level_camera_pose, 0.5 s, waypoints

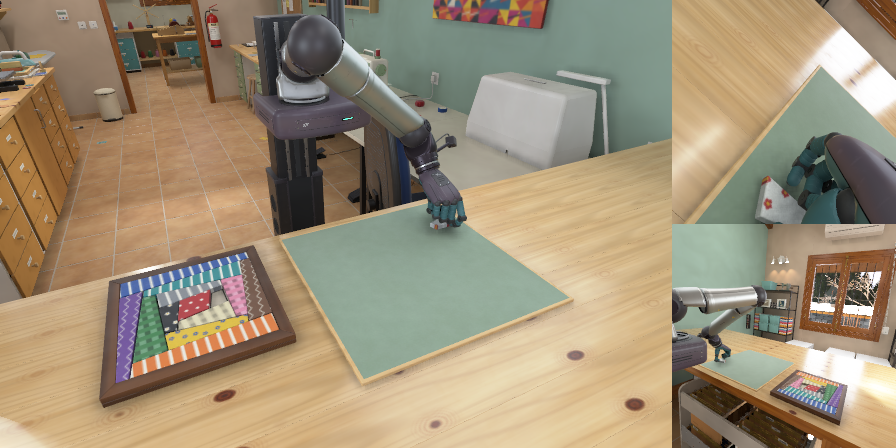R 252 523 863, 0 100 0, 52 0 -85, 21, tips 17 22 106, 17 72 107, 6 43 74, -10 40 66, -22 39 59. Base. Camera 536, -2 51 86, 100 3 0
R563631466500600500552500415021t500500500i500500500m500500500r500500500l500500500 B500500500

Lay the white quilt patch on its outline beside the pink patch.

R563631466500600500551500414012t500504500i500492500l500500499
